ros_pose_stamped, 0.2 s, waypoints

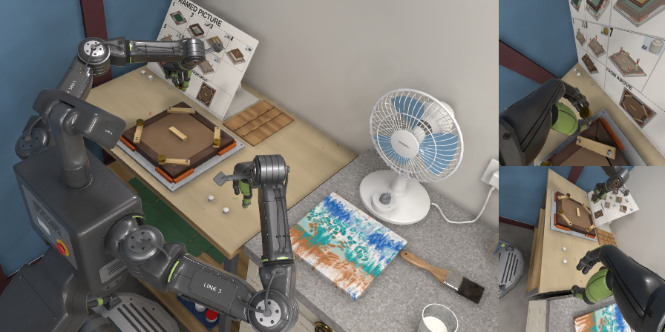R 332 -238 196, 0 0 -100, 49 87 0, 31, tips 15 24 124, 23 70 125, 6 70 125, -10 41 66, -21 39 59. L 600 318 104, 1 0 -100, -16 -99 0, 17, tips 14 -29 124, 24 -61 126, 6 -61 125, -10 -41 57, -22 -41 52. Base. Camera -357 -825 1191, 55 46 -70, 70 -71 8
right_pose: {position: {x: 0.3319, y: -0.2383, z: 0.1962}, orientation: {x: 0.255, y: 0.967, z: -0.002, w: 0.001}}
right_gripper: {position: 0.0308}
right_thumb: {thumb_x: 0.0150, thumb_y: 0.0238, thumb_z: 0.1243}
right_index: {index_x: 0.0233, index_y: 0.0697, index_z: 0.1251}
right_middle: {middle_x: 0.0061, middle_y: 0.0696, middle_z: 0.1255}
right_ring: {ring_x: -0.0098, ring_y: 0.0406, ring_z: 0.0657}
right_little: {little_x: -0.0211, little_y: 0.0395, little_z: 0.0593}
left_pose: {position: {x: 0.5997, y: 0.3179, z: 0.1038}, orientation: {x: -0.997, y: 0.079, z: -0.004, w: 0.001}}
left_gripper: {position: 0.0170}
left_thumb: {thumb_x: 0.0143, thumb_y: -0.0289, thumb_z: 0.1242}
left_index: {index_x: 0.0243, index_y: -0.0613, index_z: 0.1259}
left_middle: {middle_x: 0.0057, middle_y: -0.0607, middle_z: 0.1250}
left_ring: {ring_x: -0.0096, ring_y: -0.0412, ring_z: 0.0569}
left_little: {little_x: -0.0217, little_y: -0.0408, little_z: 0.0519}
base: {forward: 0.0000, left: 0.0000, turn_left: 0.000}

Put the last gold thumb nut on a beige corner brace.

right_pose: {position: {x: 0.3319, y: -0.2385, z: 0.1964}, orientation: {x: 0.255, y: 0.967, z: -0.002, w: 0.001}}
right_thumb: {thumb_x: 0.0152, thumb_y: 0.0240, thumb_z: 0.1243}
right_index: {index_x: 0.0241, index_y: 0.0699, index_z: 0.1248}
right_middle: {middle_x: 0.0056, middle_y: 0.0698, middle_z: 0.1256}
right_ring: {ring_x: -0.0099, ring_y: 0.0406, ring_z: 0.0656}
right_little: {little_x: -0.0217, little_y: 0.0395, little_z: 0.0588}
left_pose: {position: {x: 0.5929, y: 0.2700, z: 0.0968}, orientation: {x: -1.000, y: 0.001, z: -0.003, w: -0.001}}
left_gripper: {position: 0.0021}
left_thumb: {thumb_x: 0.0157, thumb_y: -0.0419, thumb_z: 0.1204}
left_index: {index_x: 0.0225, index_y: -0.0528, index_z: 0.1233}
left_middle: {middle_x: 0.0063, middle_y: -0.0561, middle_z: 0.1232}
left_ring: {ring_x: -0.0106, ring_y: -0.0421, ring_z: 0.0560}
left_little: {little_x: -0.0215, little_y: -0.0412, little_z: 0.0514}
base: {forward: -0.0001, left: 0.0001, turn_left: 0.000}
